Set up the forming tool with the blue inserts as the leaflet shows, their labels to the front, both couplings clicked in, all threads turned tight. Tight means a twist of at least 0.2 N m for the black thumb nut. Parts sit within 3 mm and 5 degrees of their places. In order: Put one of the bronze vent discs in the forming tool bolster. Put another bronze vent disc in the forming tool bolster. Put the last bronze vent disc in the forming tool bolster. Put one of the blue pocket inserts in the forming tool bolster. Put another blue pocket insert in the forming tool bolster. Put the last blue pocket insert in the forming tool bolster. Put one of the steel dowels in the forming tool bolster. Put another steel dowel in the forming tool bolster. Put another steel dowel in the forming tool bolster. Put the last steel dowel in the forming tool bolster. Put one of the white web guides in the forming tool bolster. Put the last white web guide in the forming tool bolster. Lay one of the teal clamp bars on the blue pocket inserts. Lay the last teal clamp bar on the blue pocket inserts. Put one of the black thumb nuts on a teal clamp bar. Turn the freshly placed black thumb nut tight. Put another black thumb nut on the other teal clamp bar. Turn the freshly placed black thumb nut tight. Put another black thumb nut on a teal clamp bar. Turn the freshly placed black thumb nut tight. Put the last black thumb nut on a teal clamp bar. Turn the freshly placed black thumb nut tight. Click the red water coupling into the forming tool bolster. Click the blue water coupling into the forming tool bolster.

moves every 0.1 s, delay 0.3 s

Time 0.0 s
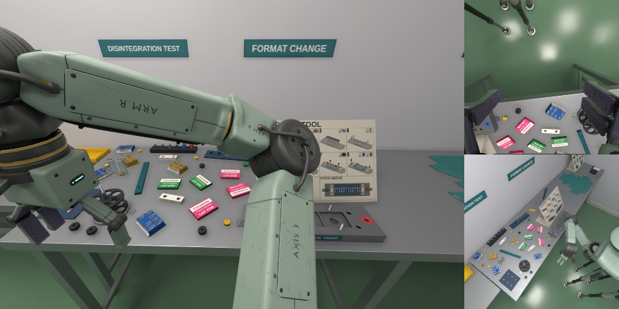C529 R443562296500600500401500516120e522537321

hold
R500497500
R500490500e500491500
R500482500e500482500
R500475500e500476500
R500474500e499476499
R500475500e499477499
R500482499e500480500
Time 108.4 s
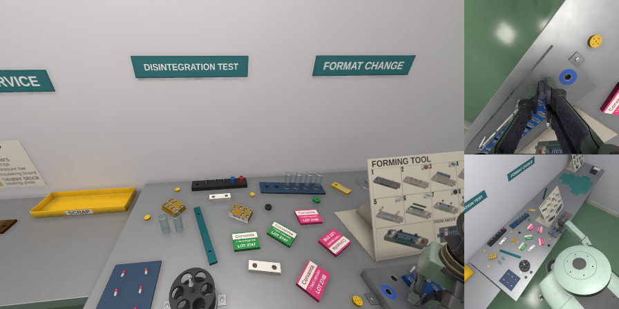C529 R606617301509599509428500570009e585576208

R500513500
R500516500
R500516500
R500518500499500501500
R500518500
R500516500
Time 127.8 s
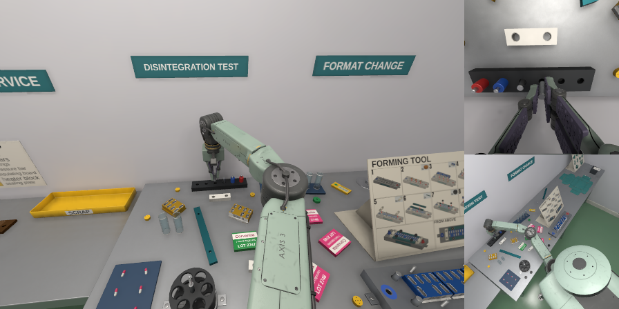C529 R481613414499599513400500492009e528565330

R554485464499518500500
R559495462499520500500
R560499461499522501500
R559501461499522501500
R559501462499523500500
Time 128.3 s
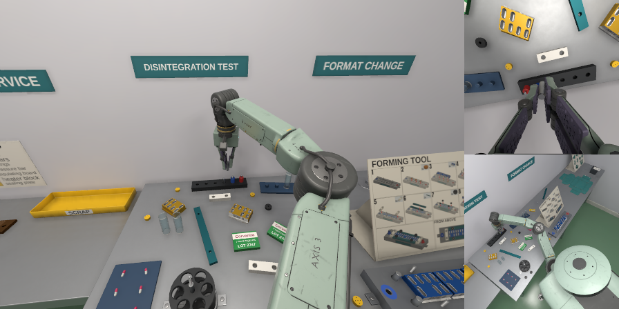C529 R498592400502599513401500516009e546553319

R559501462498524500500
R560501461499525500500
R560501461499525500500
R558501462499525500500
R559501462499526500500
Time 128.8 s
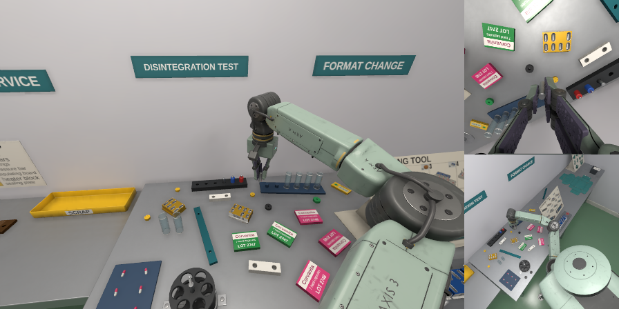C529 R525592382506599512413500549009e569551298

R560501462499526500500
R558500462499525500500
R559500461500526500500
R558500462500526500500
R557500463499525500500
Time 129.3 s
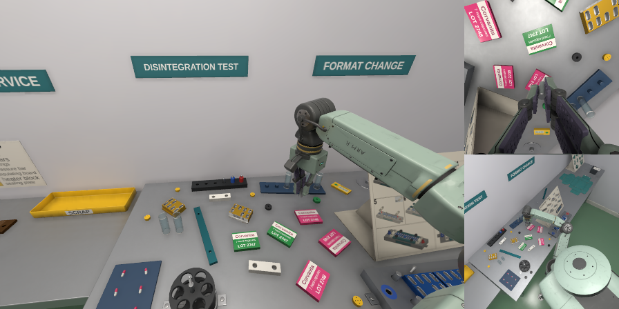C529 R555592363510599508442500581009e582550274

R559500462499525499500
R558500463500524499500
R559500461500524499500
R558500461500523500500
R558500462500522500500
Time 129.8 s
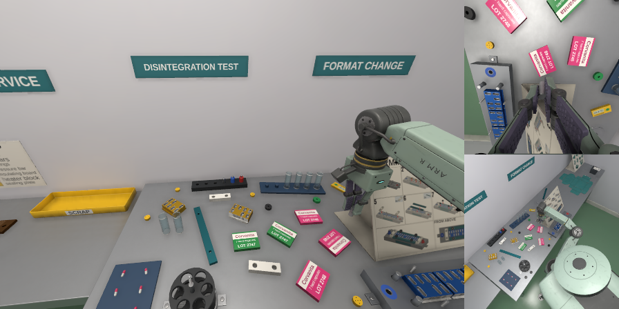C529 R588592342512599502488500599009e587550253

R558500463499521500500
R559500462499520499500
R558502462500519499500
R554509465500517499500
R546518470500514499500
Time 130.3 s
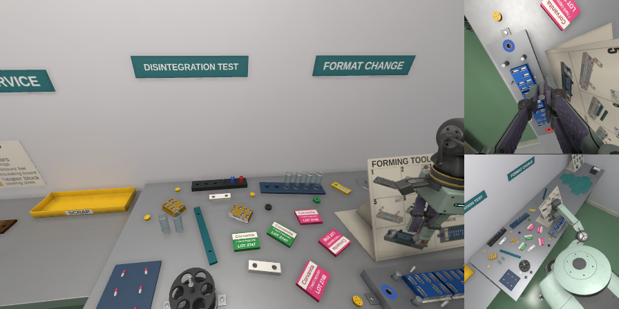C529 R618592322511599497527500596009e587551239

R532525480500511499500
R516525490500507499500
R506517497
hold
R500500501500500500500
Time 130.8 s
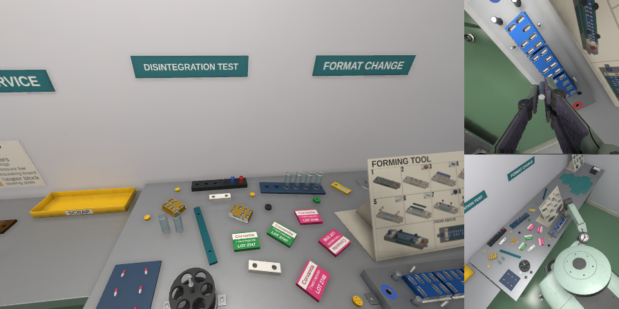C529 R642598306510599494553500585009e588555235

hold
hold
B501495500
B503487500
B506477499
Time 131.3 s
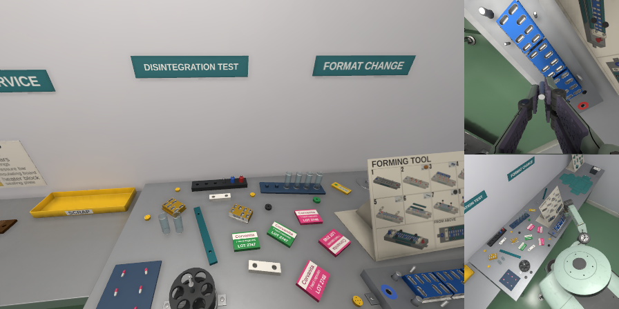C529 R644603305510599493556500583009e589557235

B509469499
B511465499
B511462499
B511463498
B510466498
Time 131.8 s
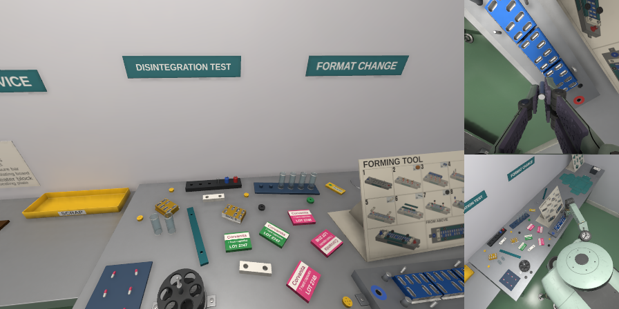C529 R644603305510599493556500583009e589557235

B508473499
B505480500
B503490500
hold
hold
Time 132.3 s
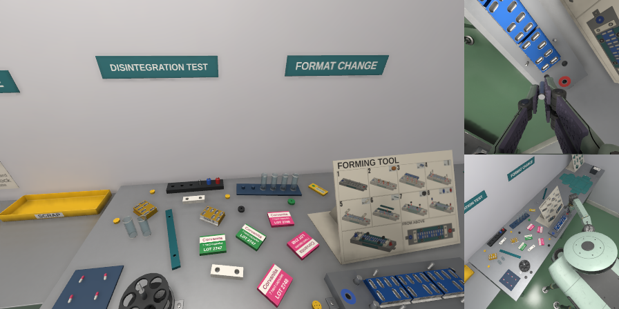C529 R644603305510599493556500583009e590557235

hold
hold
hold
hold
R501514501
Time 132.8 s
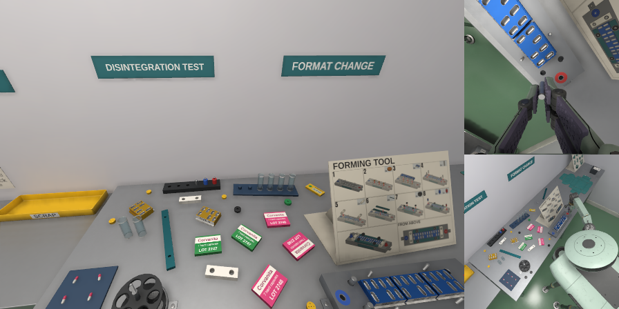C529 R644602305510599493556500583009e589557235

R502527502
R502531502
R501524501
R500517500
R500512500
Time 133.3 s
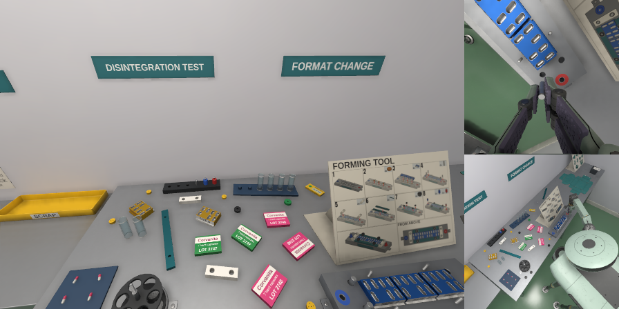C529 R644606305510599493556500583009e590560235

R500509500
R500506500
R500503500
R500501500
hold
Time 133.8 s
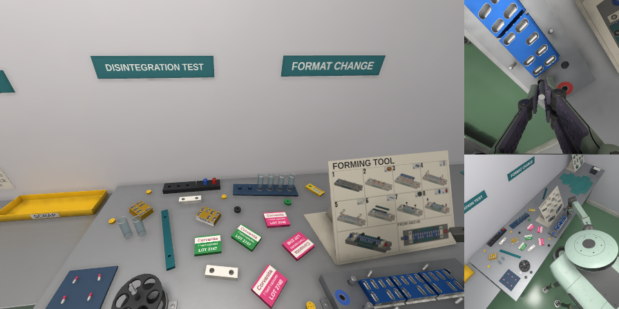C529 R645617306510599493556500583009e591564234

hold
R500505500
R500510500
R501514500
R501519501
R501520501
R501522501
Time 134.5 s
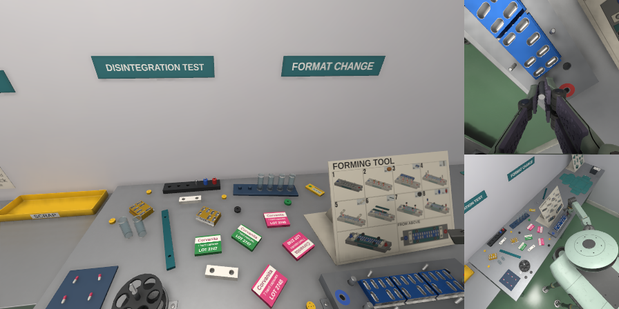C529 R645618306510599493556500583009e591564234

R501524501
R501522501
R501519501
hold
hold
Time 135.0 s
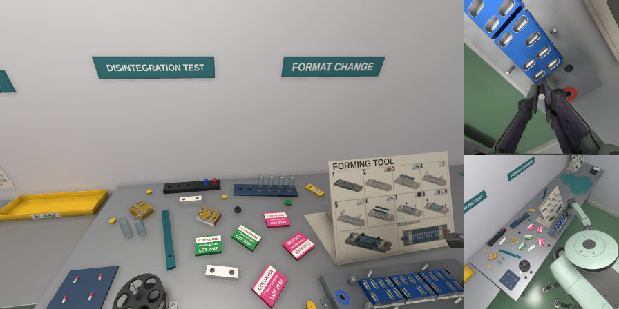C529 R645621306511599493556500583009e592566234

R501510501
R501502501500500501510
R501500501
hold
hold
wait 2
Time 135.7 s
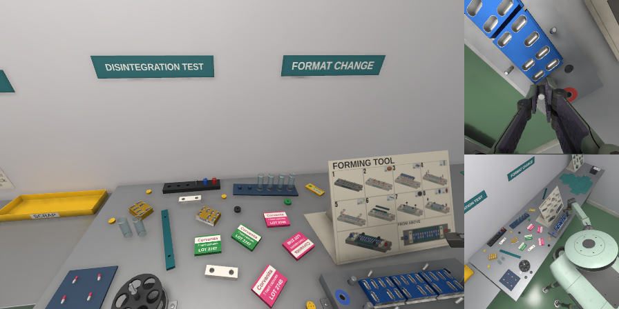C529 R644621306510599493556500583013e591566233

R497486502500500500505
R492471504500499500500
R479459509500494500500
R463460513500489500500
R449471516500486500500
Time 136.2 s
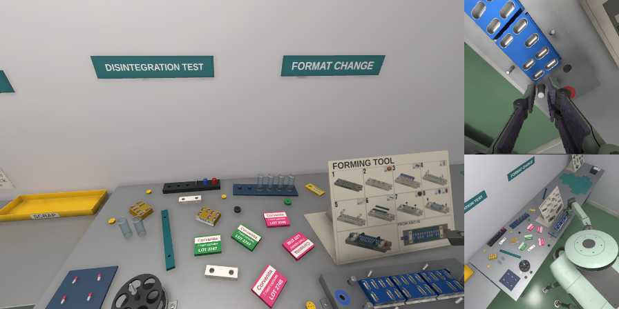C529 R644618306510599493556500583021e591565233

R439484516500484500500
R434494517500482501500
R432498517500481501500
R433500517499481501500
R433501517499480501500
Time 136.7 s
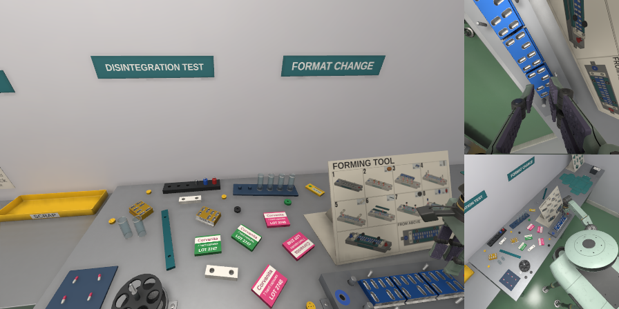C529 R621603313512599496536499593024e588556231

R431501518500478501500
R431501518500477501500
R431501520500476501500
R432501522500475501500
R435501524500476501500
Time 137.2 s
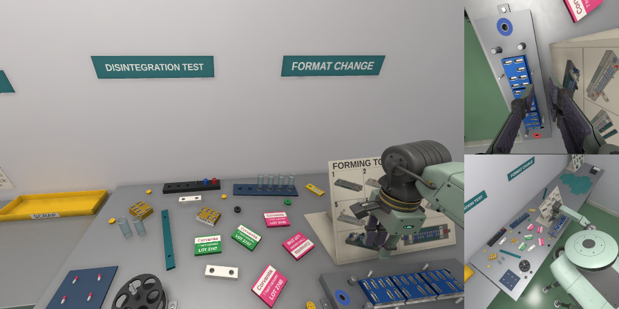C529 R590602321513599499505500600024e587553232

R434500527500475501500
R436500530500475501500
R438500533500475501500
R440501537500475501500
R442501539500475501500
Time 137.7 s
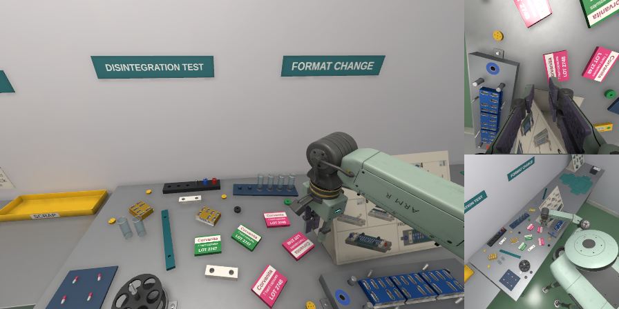C529 R553603334512599505459501591024e588552249

R445500541500476501500
R445500544501475501500
R447500546501476501500
R447501547501476501500
R449500546501478500500
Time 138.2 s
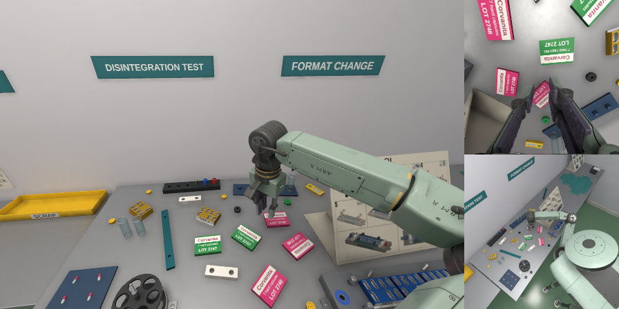C529 R523603353508599508424501566024e580551279

R450500546501478500500
R449500547501479500500
R450501547501480501500
R449501547501481501500
R450500547501482500500
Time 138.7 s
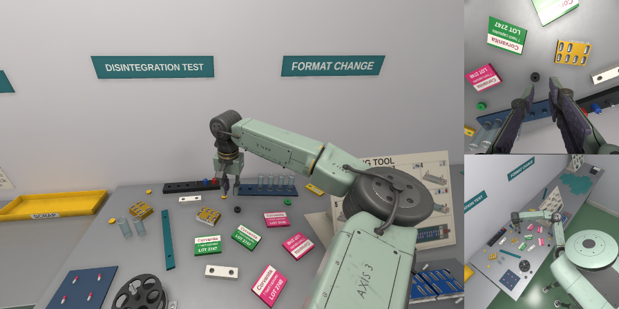C529 R496603376504599511404501529024e562553307

R452500545502484500500
R454500543502486500500
R465501535501490500500
R474501525501493500500
R488501514
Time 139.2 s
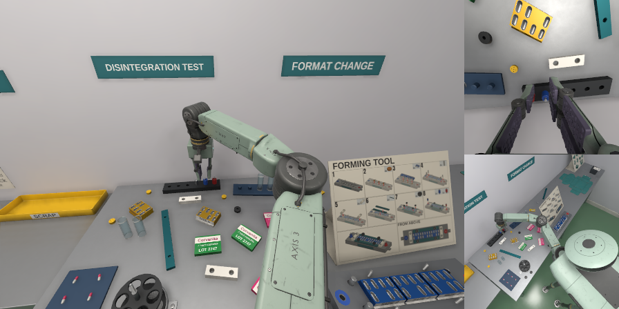C529 R470603399500599511400500498024e534557326

R497500506
hold
hold
hold
hold
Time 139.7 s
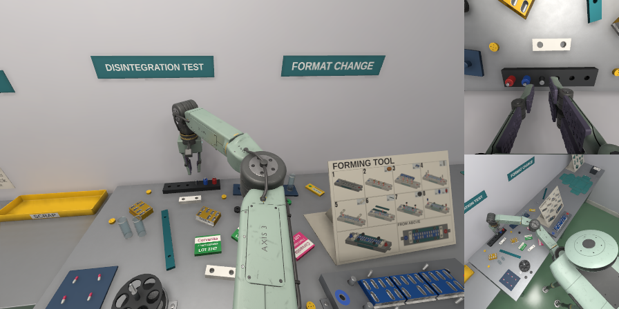C529 R461603408499599512401500489024e516559331

R499511510
R497523518
R497534515
R499537506
R501532501
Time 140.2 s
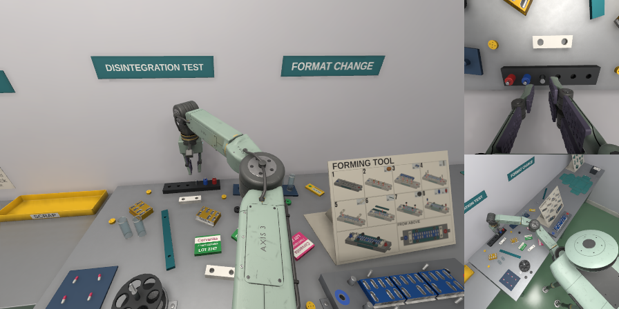C529 R461604409499599512401500490024e515560332

R501526500
R500517500
R500510500
R500505500
R500503500
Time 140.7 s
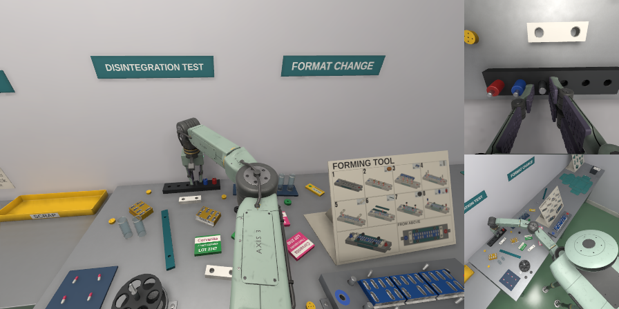C529 R460621413499599512401500490024e514568333

hold
hold
R500500500500500500476
hold
hold
hold
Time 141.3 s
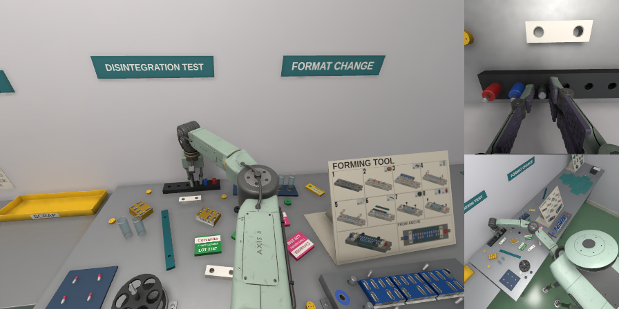C529 R460623413499599512401500490024e514569333

hold
hold
hold
hold
hold
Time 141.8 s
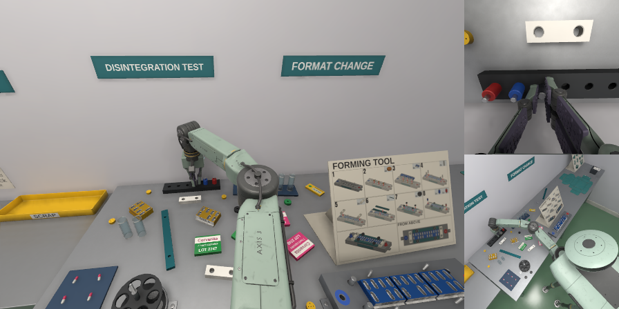C529 R460623413499599512401500490010e514569333

hold
R500486497
R501470492
R505454485500502500500
R512451477500504500500
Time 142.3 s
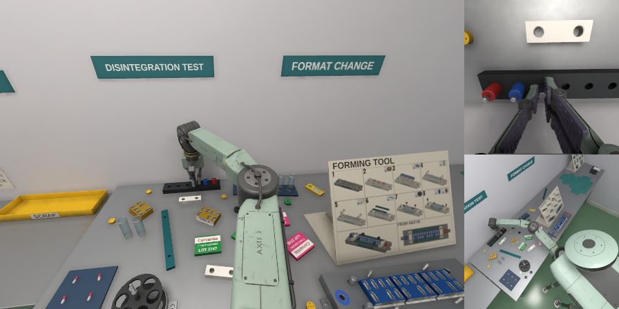C529 R460623413499599512401500490009e514569333

R525462465500506501500
R537480454499509500500
R545493448499511500500
R546498447498512500500
R545501448498513500500
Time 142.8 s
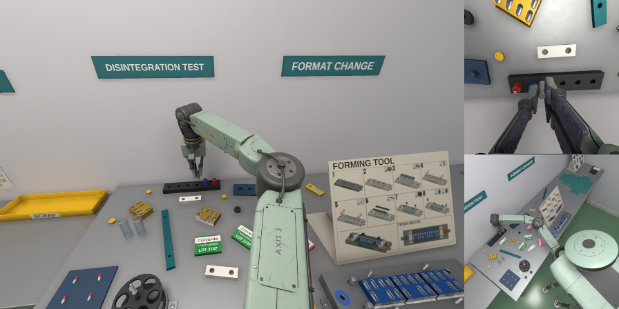C529 R465604404499599513400500494009e525559329

R545501448498513500500
R546501446499514500500
R547500446499515500500
R546500446499516500500
R545500448498516500500
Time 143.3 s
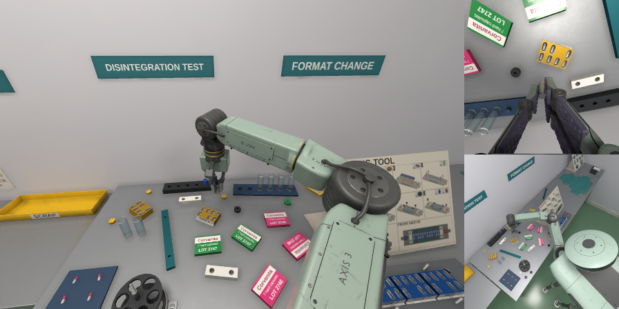C529 R490602375502599513402500517009e555554313

R545501448498516500500
R547501449499516500500
R550501451499517500500
R553500454499517500500
R557500459499517500500
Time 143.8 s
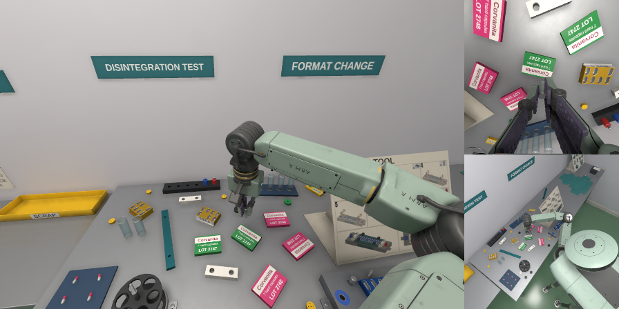C529 R513602348505599512410500543009e577552287

R559500465499517500500
R562501471499517500500
R565500475499517500500
R568500481499517500500
R569500487499517500500
